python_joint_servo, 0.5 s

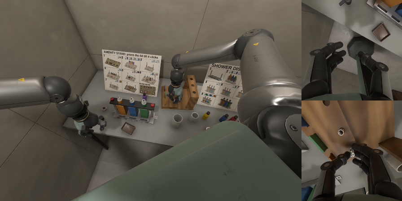R joints 90 52 -124 90 -61 0 -92, 488 -392 56, -7 -5 -100, -76 -64 9, 7, tips 0 -11 144, 23 8 145, 0 14 147, -23 8 145. L joints 105 26 -121 118 -63 1 -105, 437 118 173, 1 1 -100, -22 -98 -1, 30, tips 0 25 145, 23 -30 147, 0 -22 147, -23 -30 146. Torso joints 828. Base. Head -26 55. Camera 121 -33 744, 51 -25 -82, -43 -90 0
right.servo_j([1.573, 0.905, -2.171, 1.573, -1.060, -0.001, -1.606])
right.gripper.move(0.007)
right.move_thumb(0.000, -0.011, 0.144)
right.move_index(0.023, 0.008, 0.145)
right.move_middle(0.000, 0.014, 0.147)
right.move_ring(-0.023, 0.008, 0.145)
left.servo_j([1.835, 0.461, -2.104, 2.055, -1.103, 0.015, -1.826])
left.gripper.move(0.030)
left.move_thumb(0.000, 0.025, 0.145)
left.move_index(0.023, -0.030, 0.147)
left.move_middle(0.000, -0.022, 0.147)
left.move_ring(-0.023, -0.030, 0.146)
torso.move(0.828)
base.move(0.000, 0.000, 0.000)
head.move(-0.446, 0.959)

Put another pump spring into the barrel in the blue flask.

right.servo_j([1.690, 0.938, -2.108, 1.711, -1.191, 0.016, -1.511])
right.gripper.move(0.000)
right.move_thumb(0.000, -0.006, 0.142)
right.move_index(0.023, 0.009, 0.145)
right.move_middle(0.000, 0.006, 0.144)
left.move_middle(0.000, -0.023, 0.147)
